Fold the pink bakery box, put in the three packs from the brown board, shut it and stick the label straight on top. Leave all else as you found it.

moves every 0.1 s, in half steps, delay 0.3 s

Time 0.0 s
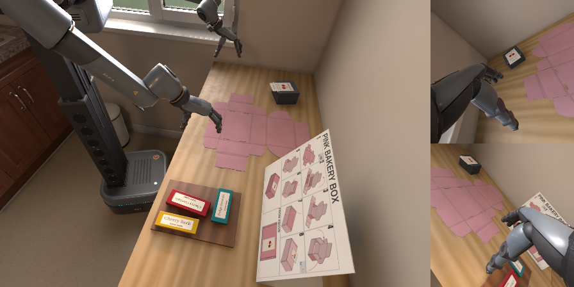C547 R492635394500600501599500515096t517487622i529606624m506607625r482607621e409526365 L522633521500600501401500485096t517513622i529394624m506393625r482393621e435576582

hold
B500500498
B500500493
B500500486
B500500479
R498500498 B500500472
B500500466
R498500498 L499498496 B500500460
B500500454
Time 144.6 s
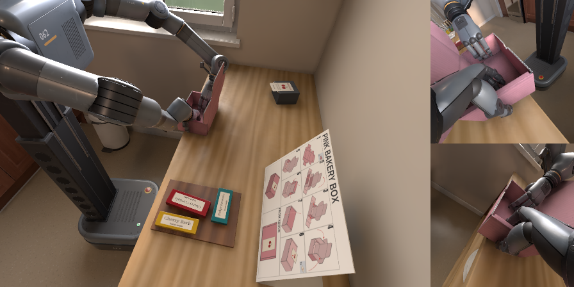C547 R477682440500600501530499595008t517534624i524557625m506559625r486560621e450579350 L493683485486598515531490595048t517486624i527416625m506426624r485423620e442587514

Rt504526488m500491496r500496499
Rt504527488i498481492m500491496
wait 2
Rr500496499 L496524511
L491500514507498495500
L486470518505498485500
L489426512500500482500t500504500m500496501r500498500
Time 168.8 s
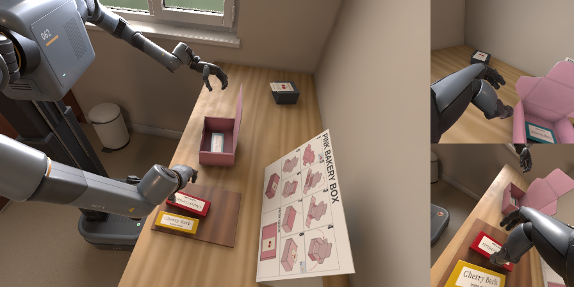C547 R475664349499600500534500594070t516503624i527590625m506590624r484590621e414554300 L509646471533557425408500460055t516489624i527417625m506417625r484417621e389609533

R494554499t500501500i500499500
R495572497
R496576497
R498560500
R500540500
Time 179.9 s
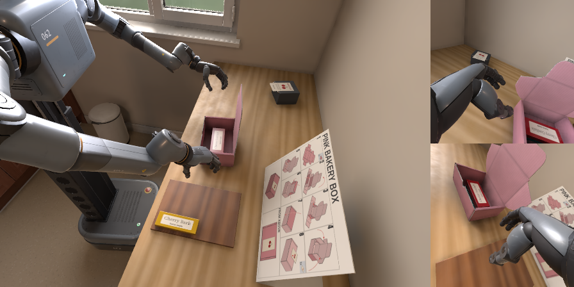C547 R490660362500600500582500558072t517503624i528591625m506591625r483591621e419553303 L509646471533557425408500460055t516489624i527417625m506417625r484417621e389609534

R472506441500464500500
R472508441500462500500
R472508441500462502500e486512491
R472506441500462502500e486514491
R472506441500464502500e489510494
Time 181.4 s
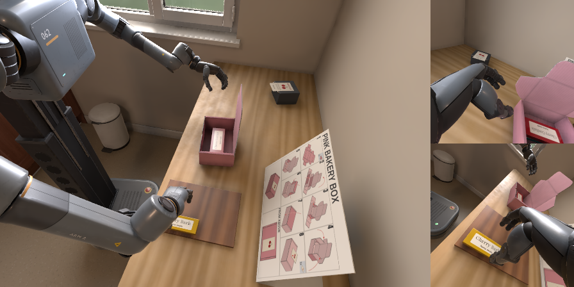C547 R474665329500600500523500597072t517503624i528591625m506591625r483591621e410557298 L509646471533557425408500460055t516489624i527417625m506417625r484417621e389609533

R498562500t500499500i500499500
R500540500t500499500i500501500
R500520500t500499500i500501500
hold
Rm500501501
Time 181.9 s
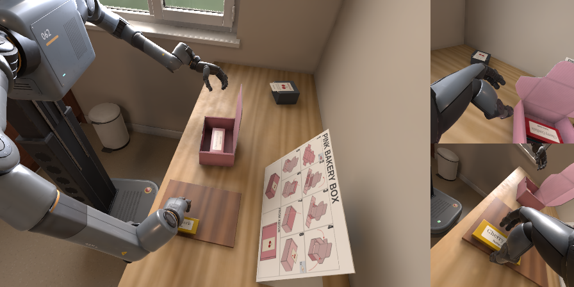C547 R472683329500600500520500598068t517504624i527589625m506589625r484590621e415569300 L509646471533557425408500460055t516489624i527417625m506417625r484417621e389609533

Rm500502501
Rt500502500i500497500m500498501r500498500
Rt500507500i499492500m500492501r501492500
Rt500511500i499488500m500488500r501488500
Rt500511500i499488500m500488500r501488500
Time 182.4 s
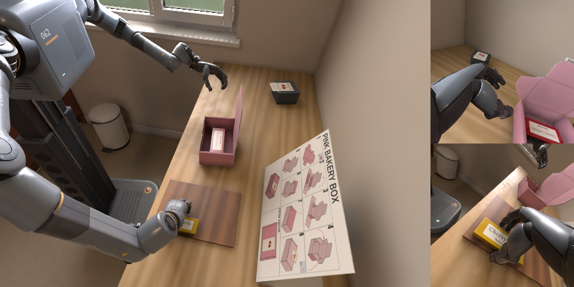C547 R472683329500600501520499598068t517504624i527589625m506588624r484590621e415569300 L509646471533557425408500460055t516489624i527417625m506417625r484417621e389609533

Rt500510500i499488500m500488500r501488500
Rt500510500m500495500r500495500
Rt500501500i500501500m500500499r500499500
Rt500507499i500499499m500499499r500498499
Rt501512498i500496499m500497499
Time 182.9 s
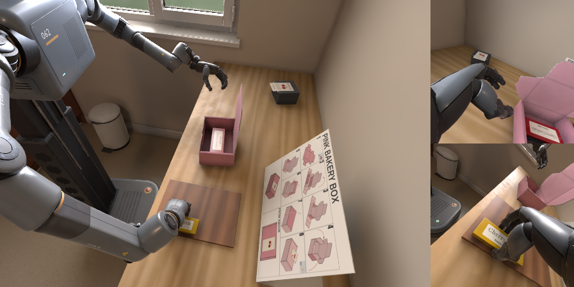C547 R473683329500600501520499598047t517513624i526577625m506576625r485575621e415569300 L509646471533557425408500460055t516489624i527417625m506417625r484417621e389609533

Rt501513498i500494499m500496499
Rt501515498i499491499m500493499
hold
Ri499491499m500493499
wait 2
R496478497
R496446497
R504416503500502500500
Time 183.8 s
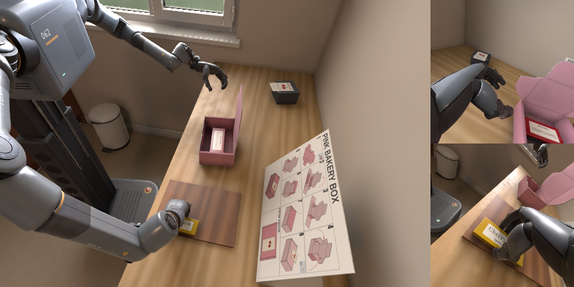C547 R473683329500600500520500598045t517514624i526577624m506576625r485575621e415569301 L509646471533557425408500460055t516489624i527417625m506417625r484417621e389609533

R502404509500506500500
R509418524500516500500
R520442539500528500500
R525470546502534500500
R527490547502536500500t499515498i500493499
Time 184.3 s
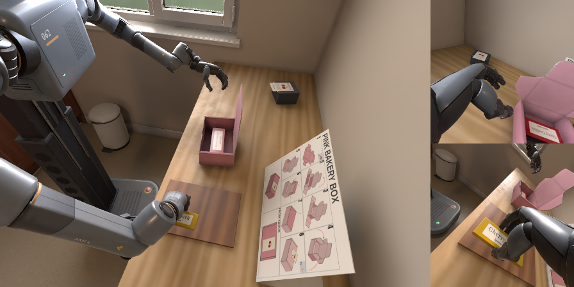C547 R473665330500600500524500597045t517514624i526576624m506576625r485575621e408556297 L509646471533557425408500460055t516489624i527417625m506417625r484417621e389609533

R525498548500534500500
R524498550500534500500
R524498550500536498500
R524498550500536498500
R526496550500536498500
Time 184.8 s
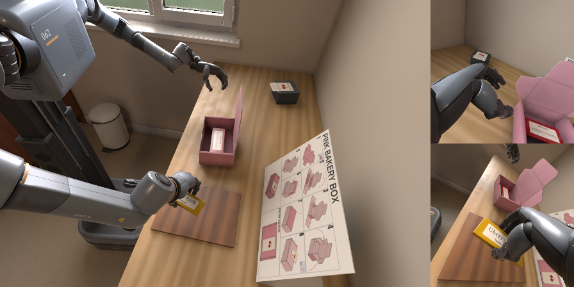C547 R480660343500600500553501585045t516514624i526576624m506576625r485575621e409553298 L509646470533557425408500460055t516489624i527417625m506417625r484417621e389609533

R526496550500536500500
R526498550500536500500
R524498550500534498500
R524498550500534498500
R524496550500536500500
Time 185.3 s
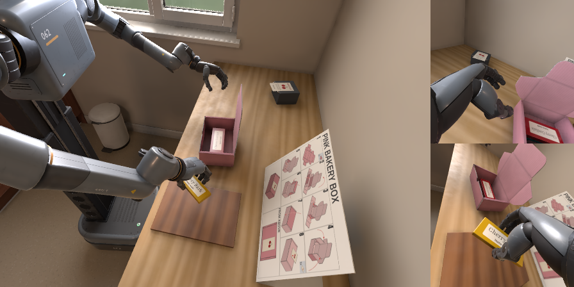C547 R487659356499600500579501561045t516514624i526576624m506576625r485575621e417551303 L509646471533557425408500460055t516489624i527417625m506417625r484417621e389609533

R525496548500536500500
R524498552500534498500e537516528
R524498560498534498500e539528531
R524498570500536500500t501515498r500498500e550522545
R523498587500532500500e559516561
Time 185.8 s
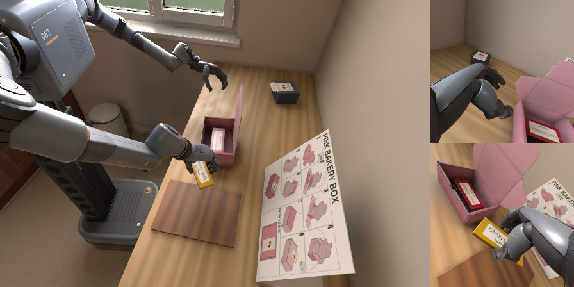C547 R494659370500600500595500532045t516514624i526576624m506576625r485575621e428552311 L509646471533557425408500460055t516489624i527417625m506417625r484417621e389609533

R522498601500528500500e562514576
R519500606498526500500e558518584
R521500605498522498500e551524588
R528502602500514498500e543522589
R533504595500508498500e535522585
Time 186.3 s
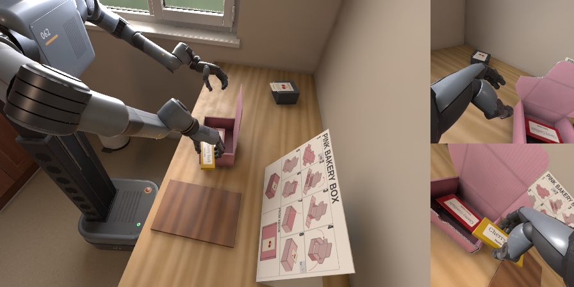C547 R500659392499600500600501501045t516514624i526576624m506576625r485576621e444557328 L509646470533557425408500460055t516489624i527417625m506417625r484417621e389609533

R533504578e524524572
R527504559500500500500e513518554
R514502530e508510530
R504500509e500500508
hold
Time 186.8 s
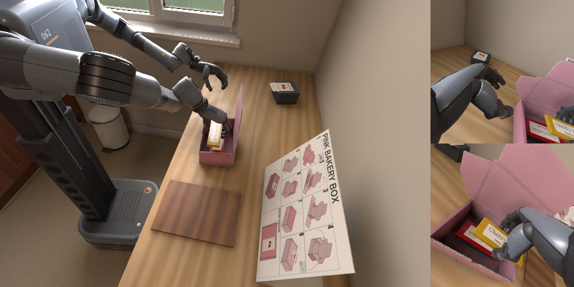C547 R508660417500600500600500491045t516514624i526576624m506576625r485576621e452563349 L509646471533557425408500460055t516489624i527417625m506417625r484417621e389609533

hold
R500498500
hold
R500514500
R500542500
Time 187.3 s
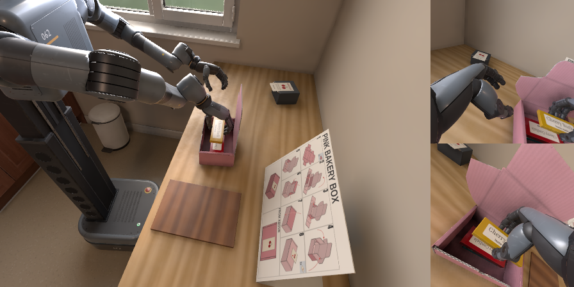C547 R509660419500600500600500492045t516514624i526576624m506576625r485576621e452563351 L509646470533557425408500460055t516489624i527417625m506417625r484417621e389609533

R498560498
R500562500
R500552500e497536514
R498536500e499522514
R498518500t502515498m500493498
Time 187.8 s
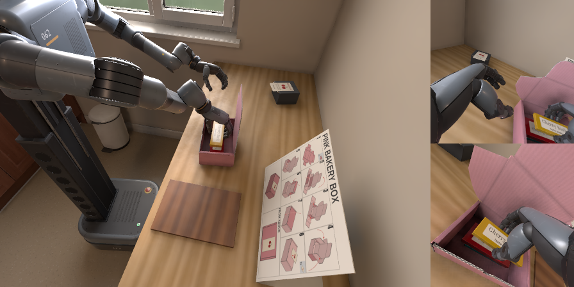C547 R509670419500600500600500492045t516514624i526576624m506576625r485576621e452572353 L509646471533557425408500460055t516489624i527417625m506417625r484417621e389609533

R498506500
hold
hold
Rt501511499i500495500m500495499
R500502500t500504500i500498500m500498500r500499500
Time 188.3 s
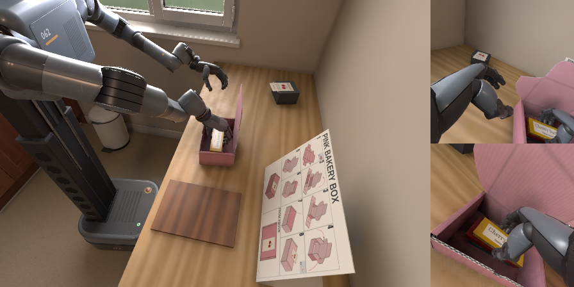C547 R509676419500600500600500492045t517514624i526576624m506576624r485575621e452575355 L509646471533557425408500460055t516489624i527417625m506417625r484417621e389609533

Rt500499500i500501500m500501500r500501500
Rt500499500i500501500m500502500r500502500
Rt500499500i500502500m500502500r500503500
R498502498t500498500i500503500m500503500r500503500
Rt500496500i500505500m500507501r499506500
Rt500497500m500508501r499506500
Rt500502500i500499500m500502501r500501500 Lt500499500m500501500r500501500
R500480500t500505500m500498500r500498500 L515502497498502500500t500497500r500503500
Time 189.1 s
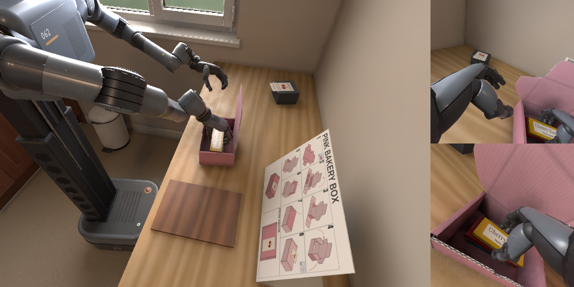C547 R509676419500600500600500492051t517511624i527580625m506578624r485579621e452575354 L509646471533557425408500460055t516489624i527417625m506417625r484417621e389609533

R500452500t501509499i500495499m500495499 L537506491495502497500t501493500i500503500m500502500
R496430489t500502500i500499500m500499500e502448472 L560512486489504496500t500499500i500502500m500502500
R485424472i500501500m500499500e497438456 L577516483485506495500t500497500
R475438446502502500500e487442436 L575514485487506495500t500502500i500501500m500501500
R463460421506502499500e473454413 L560512486491504496500
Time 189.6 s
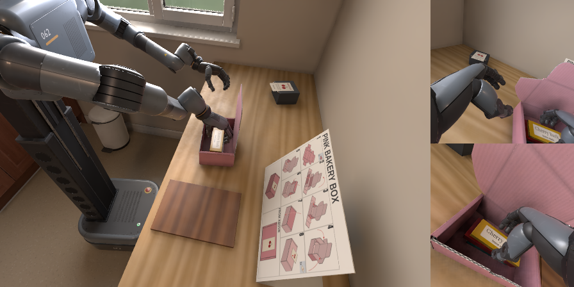C547 R509669419500600500600500492047t517516623i526578624m506580624r484581621e452569351 L514647469532554422408500461049t517485624i527419625m506418625r484419621e396611531

R467476415513506497500 L537506489495502497500
R480482428524512493500 L513502495
R492484441531514490500
R497486448531514490500
R498488451531516490500e450514434
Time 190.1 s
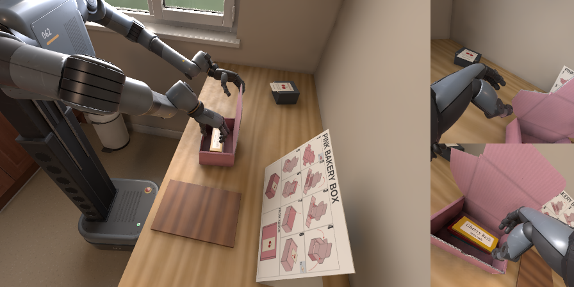C547 R502657402503600508599498488049t517514624i527580624m506580625r484580621e444560329 L530650466530545416406500466050t517486624i527420625m506419625r484420621e410610526

R500488451533516490500
R500488453533514490500
R498488451533514490500
R498488451533516489500
R498488453531516488500e434536455
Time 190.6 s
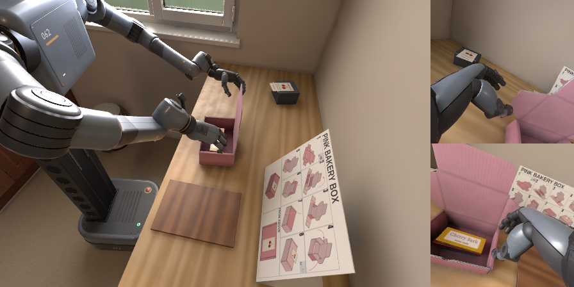C547 R502652389516592535596494472049t517514624i527580624m506580625r484580621e430565311 L530650466531545416406500465050t517486624i527420625m506419625r484420621e410610526

R499488455531514488500e432542461
R500490453533514489500e431544467
R502490453533514490500e434544474
R503492458531514490500e432556482
R521498466531512488500e433588496
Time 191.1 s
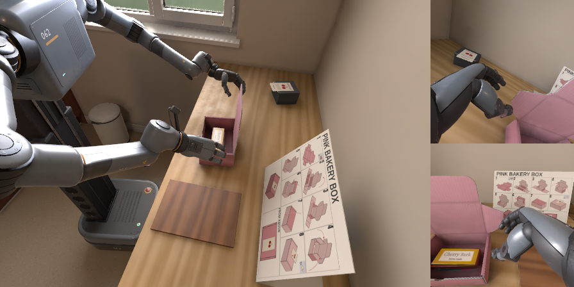C547 R503648377531576557590495458049t517514624i527580624m506580625r484580621e412574299 L530650466531545416406500465050t517486624i527420625m506419625r484420621e410610526

R551508472532510486500e444624521
R568516477527508487500e464634546
R568520486519506490500e481618559
R550516494512504492500
hold
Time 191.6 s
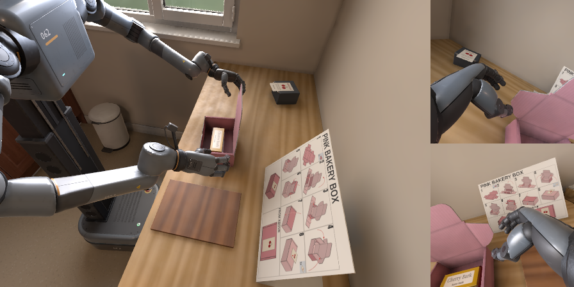C547 R510647368544553572585500448049t517514624i527580624m506580625r484580621e397599302 L530650466531545416406500465050t517486624i527420625m506419625r484420621e410610526

hold
R500498502
hold
R504500511500502500500t500505500i500495500m500495500r500495500 L500500492t500495500i500505500m500505500r500505500
R507500526500504500500e508512512 L501500478500496500500
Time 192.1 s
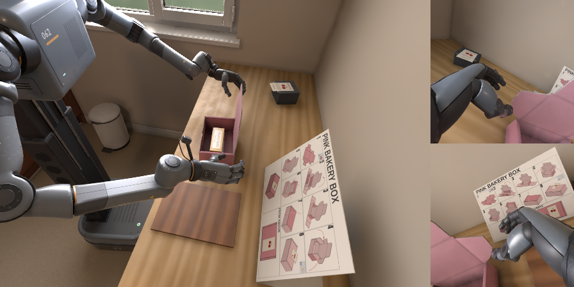C547 R519649367548546575584500446049t517514624i527580624m506580625r484580621e397609308 L530650466531545416406500465050t517486624i527420625m506419625r484420621e410610526

R506498538500506500500i500495500m500495500r500495500e510522520 L499500465i499506500m500505500r500505500
R505500542500506500500t500504500i500496500m500495500r500495500e512524523 L498500461500496500500t500496500i499506500m500505500r500505500
R508500540500506500500t500504500i500496500m500495500r500494500e511524527 L498498463500494500500t500496500i499506500m500505500r500505500
R508500539500506500500t500504500i500496500m500495500r500494500e508526530 L497500465500494500500t500496500i499506500m500505500r500505500
R506500530t500505500i500496500m500495500r500494500e505524526 L499500473t500496500i499507500m500505500r500505500
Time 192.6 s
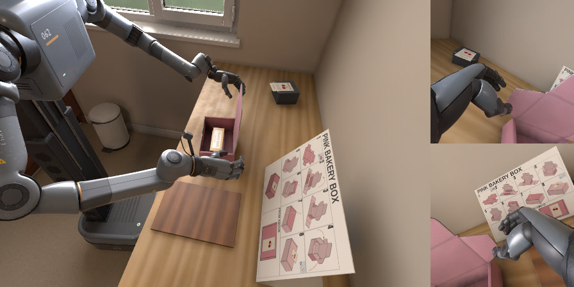C547 R520649373550546573582500443039t517518624i526575624m506574625r485575621e399613312 L530650460532545417407500464039t517482624i526426625m506425625r485425621e408616521

R501500515500504500500t500505500i500496500m500495500r501494500e499518516 L501500488500498500500t500495500i499507500m500505500r500505500
Rt500505500i500496500m500495500r501494500e494512511 L500498498t500495500i499507500m500506500r500505500
Rt500505500i500496500m500495500r501494500 L498498500498498500500t500495500i499507500m500506500r500505500
R500500500500502500500t500505500i500496500m500495500r501494500 Lt500495500i499507500m500506500r500505500
Rt500505500i500496500m500495500r500500499 L498502500500498500500t500495500i499507500m500506500r500505500
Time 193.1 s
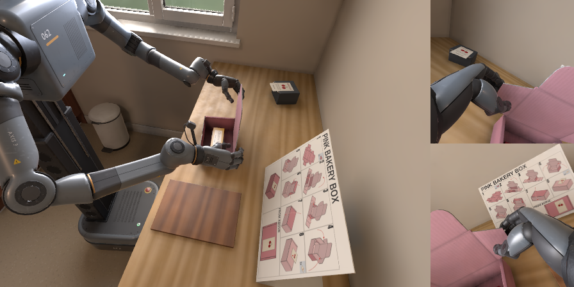C547 R522649380553546571580500440025t517525624i525568624m506566625r486565621e399618317 L530650454535546418408500460023t517475624i525437625m506433625r486433621e407622516

R500500502500502500500t500506500i500496500m500495500 Lt500495500i499507499m500506500r500505500
Rt500506500i500496500m500495500 L500500500500498500500t500495500m500506500r500505500
R498500500500502500500t500506500i500495500m500494500 Lt500494499i500502499m500506499r500505500
R498500500t500506500i500495500m500497500 L498498500500498500500t500494500m500505500r501506500
R498500500500502500500t500501499i500495500m500500499 Lt500495498i500503499m500502499r500502499
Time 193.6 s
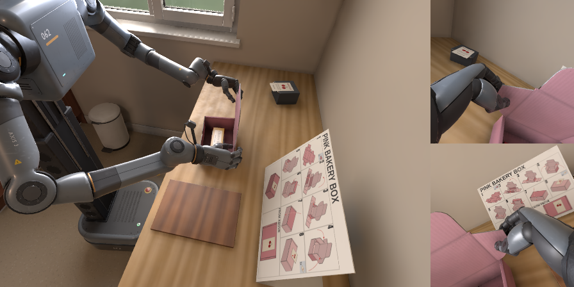C547 R522649380555546570579500439010t517533624i525562625m506558625r486562621e399619318 L530650454537545419409500459006t517468624i524447625m506443625r486441621e406623514

Rt500500499i500495500 Lt501490497i500506498m500502498r500503499
Ri500495500 Lt502486495i499508497m500503497r500503499
R500500500t500504499i500499499m500497499 Li499506498
Rt501510498i500498499m500496499 Li499507498m500504498r500503499
Rt501514496i500496498m500495498r500499500 L500498500
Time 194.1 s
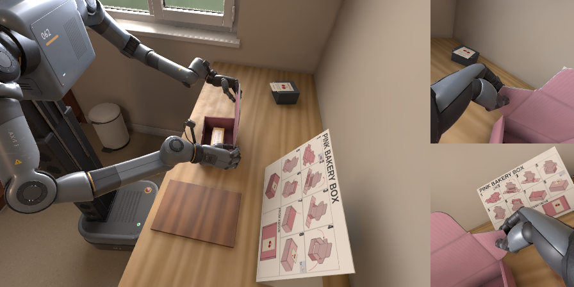C547 R521649380555546570578500438004t517536624i524555625m506558625r486563621e399619318 L529650454538545419409500458001t517465624i524450624m506445625r487444621e405624514

R498500502500502500500i500494498e492510509 L496500497500496500500r500503499
R489500506500510500500t502512496i499493497m500493497e478528526 L487500495500488500500m500503499
R477502512500520500500e467540540 L475500493500478498500
R467502520500528500500r500499500e465544548 L466500489500470498500
R464504525500532500500e470544555 L461500484500464500500
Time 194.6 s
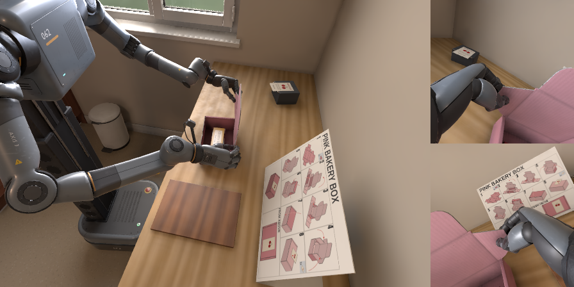C547 R521649380556546569577500437000t516539623i524554624m506557625r486562621e397622321 L529650454539545420410500456000t517465624i524450625m506446624r487445621e403626511

R468504534500532498500e479540561 L460502475498464500500e435542382
R473504541500530498500e488534567 L464504468498466500500e445524390
R478506548502530500500e496530569 L465506460500468500500e453514394
R482508549502530500500t501511496m500497499r500499500 L468506457500468500500i499509496e463504402
R488508549500528500500i500494498 L478506450500468500500e479498416
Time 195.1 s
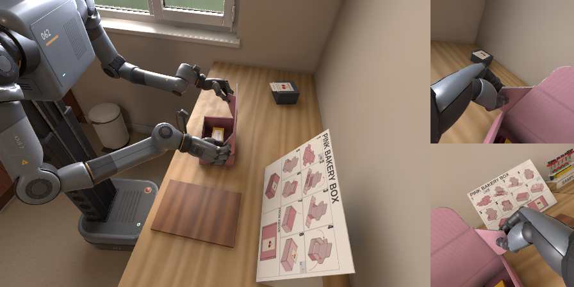C547 R514650385573546551558499418000t517540623i524554624m506555624r486561621e389632335 L520651451561545435427500432000t517463623i524449625m506447624r487446621e386639484

R493510545500524500500 L482508449500472500500e490496441
R486520536500514500500 L480516459498482500500t500488496m500500501r500501500e494498480
R479530522 L479526475498492500500e492502517
R475540511500494502500 L476536489500504500500e491504545
R479544504502486502500t499511496r500499500 L478542497502514502500e489502561
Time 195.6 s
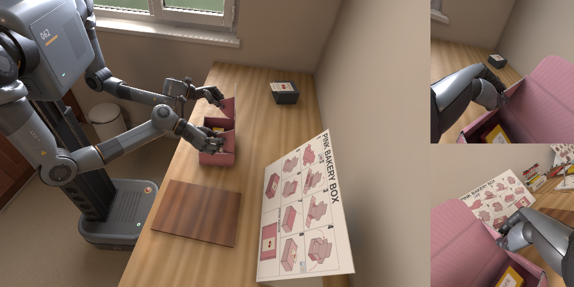C547 R510651394584545530534500406001t518539623i524558625m506556625r486560620e391637351 L513652442577545455450500414001t518464623i524445626m506447624r487447621e379639467

R484540497502482502500 L485542503500518502500e495500571
R489534496501484504500 L491536504500518502500t502490497m500502498r500501500e501498566
R496522499 L496524501e502498539
R502512502502494502500 L501514496
R503508505
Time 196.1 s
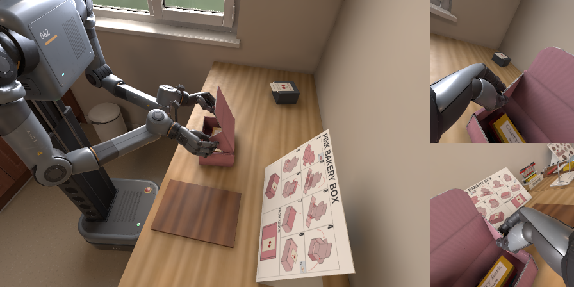C547 R503659394583544535539499408002t517539623i525560626m506556625r486560620e385636346 L507659443576544452446501416002t516463623i524443626m506446626r487448621e377639481

hold
hold
hold
R504506503t501505499i499494498m500497499 L504512493t504482494i498522491m500504499r500502499
Rt500501500i500499500m500499500 L504516493t505474489i498527488m500506497r500503499e509498516
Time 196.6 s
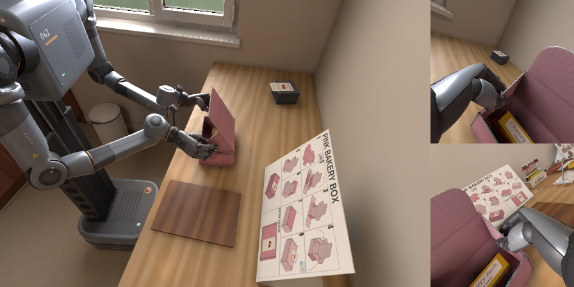C547 R503660394582544537541499409002t516539623i525560626m506557625r486559620e385636345 L507661443575544450444501417002t516464623i524444626m506446625r487449621e377639483

R504502501t500499500i500501500m500501500r500501500 L504518493r500503499e514498523
R506496501t500499500i500501500m500502500r500502500 L502520492t506474489i498527487e512498519
R504492499t501499499i500501499m500503499r500503500 Lm500506497
R504490499t501498500i500502500m500503500r500504500
Rt501491500i501506499m500508500r499509500 Li498525488
Rt501486500i501511498m500512499r499513500 L501520494
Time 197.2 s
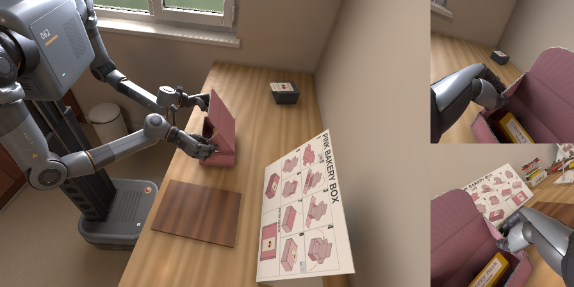C547 R502659394581545537542500409008t515537623i525563626m506559625r486561620e385636344 L507661443575543451445501417001t516463623i524445626m506447624r487452620e379638486

R500500500t500482500i502516497m500512499r499512501 Li498526488
R494502499t500482500i502517499m500514500r499513501 Li498527487
R471502500t500485500m500515500r499514500
R449498498i500505501m500511500r499510500
R438492473r500503500
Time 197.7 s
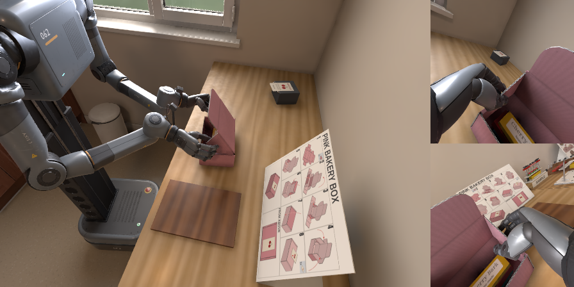C547 R502658394581545538542500409043t516517623i527580623m506574624r485578621e384636344 L507661443575543451445501417001t516463623i524445626m506447624r487452620e379638486

R444484447498498502500r500499500e440480445
R464462447492490509500e462474437
R487440463488482518500e488472442
R502428480485478521500e512476451
R508424493483476523500e533478458
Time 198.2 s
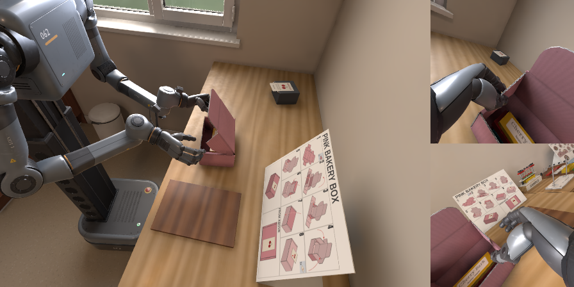C547 R487653386578548539545499411061t517508623i527585624m506585624r484586621e370633334 L507661443575543451445501417001t516463623i524445626m506447624r487452620e380638486

R509424498481474523500e549478461
R509424498481474523500e559476463
R509426498483476523500e565474471 Li498528486m500505498
R512428502483476523500e574472477
R516440512481474521500
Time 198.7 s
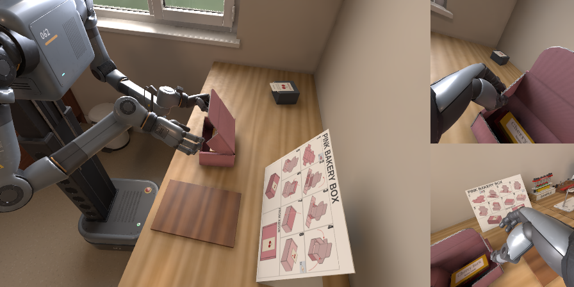C547 R486633384556569545565497424061t517508623i527585624m506585624r484586621e380626322 L507661443575543451445501417001t516463623i524445626m506447624r487452620e379638486

R524454521477474520500
R536470532476474517500
R544484544477474514500
R547494551475474511500
R550498553475474511500
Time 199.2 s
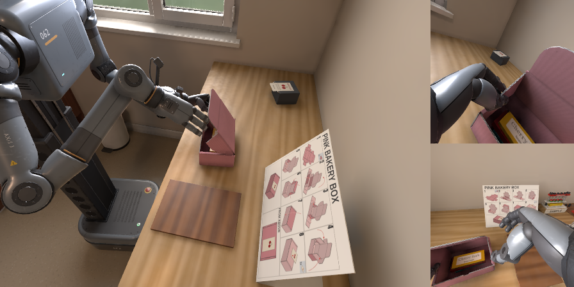C547 R490619388532586541582497442061t517508623i527585624m506585624r484586621e402619320 L507661443575543451445501417001t516463623i524445626m506447625r487452620e379638486

R550498553475474511500
R550498555476474509500 Lt507475489
R550500555476474509500e571458541
R550500555476474509500e566454545
R548500555476474509500 Li498529485m500504498
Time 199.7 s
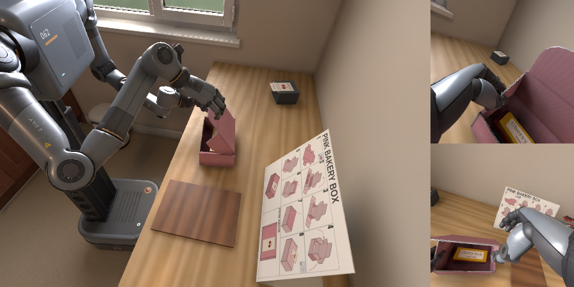C547 R502618402514596524594495465061t517508623i527585624m506585624r484586621e425611330 L507661443575543451445501417001t517463623i524445626m506447625r487452620e379638486

R546500555478476510500
R542500545482480508500
R534502534487484505500 Li498528486
R521502519493490503500
hold
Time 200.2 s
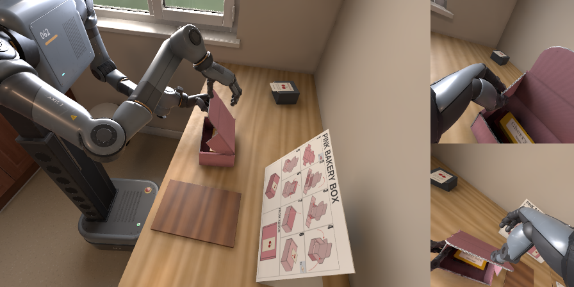C547 R513618416501600503599499488061t517508623i527585624m506585624r484586621e441599344 L507661443575543451445501417001t517463623i524445626m506447624r487452619e379638486

hold
hold
hold
hold
R505504497
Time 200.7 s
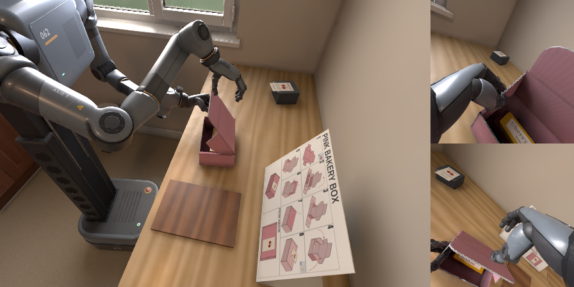C547 R515618418500600500600500492061t517508623i527585624m506585624r484586621e443597347 L507661443575543451445501417001t517463623i524445626m506447624r487452619e379638486

R507506497
hold
R506502499
hold
Lt506475490m500503499
R500510498
R495536497
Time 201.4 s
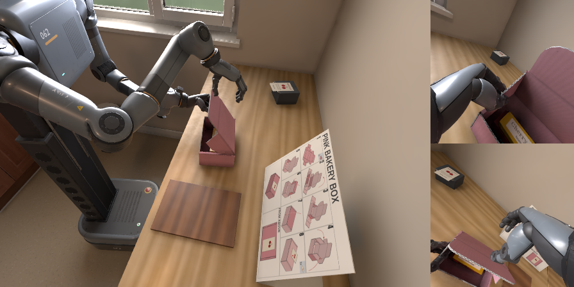C547 R515618418500600500600500492061t517508623i527585624m506585624r484586621e443597347 L507661443575543451445501417001t517463623i524445626m506447624r487452619e379638486

R489560496499500504500 L501522494
R478572495500500510500
R476576499501500515500e485524495 Lt503472488i498522491m500508496r500501500
R480576500502500519500e490518500
R488574499502500521500 L501524494
